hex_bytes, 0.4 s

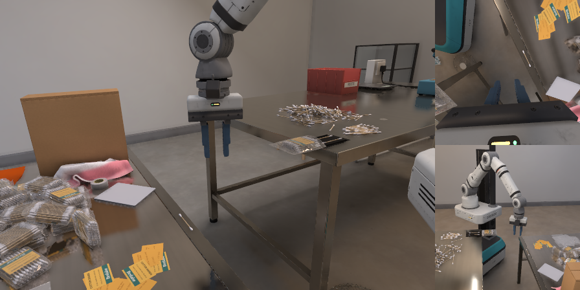R -9 199 559, 0 100 1, -100 0 -9, 30. Camera 838, -1 31 95, 100 4 0

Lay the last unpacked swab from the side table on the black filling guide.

8DAAC6A5880280349EB91
